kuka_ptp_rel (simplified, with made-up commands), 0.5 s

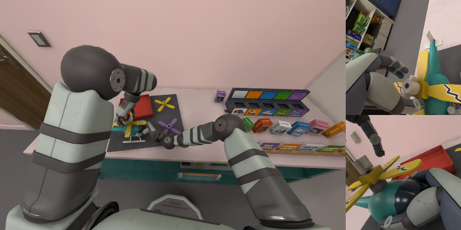R joints 94 -12 34 84 -41 33 10, 450 255 73, -19 97 -17, 98 20 0, 66, tips 13 1 104, 18 78 106, 3 81 105, -10 76 102. L joints 136 -8 3 88 55 -74 101, 446 275 155, 0 0 -100, 82 -58 0, 49, tips 12 -8 104, 20 -70 105, 6 -70 105, -9 -33 55. Torso joints 661. Base. Head 8 49. Camera 133 12 591, 65 9 -76, 14 -99 0

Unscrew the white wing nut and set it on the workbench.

R: PTP_REL {A1 -0.05, A2 -0.01, A3 0.01, A4 -0.14, A5 0.08, A6 -0.10, A7 0.10}
R: GRIP(51.2)
L: PTP_REL {A1 15.78, A2 -2.22, A3 3.52, A4 26.71, A5 -17.36, A6 39.23, A7 -25.35}
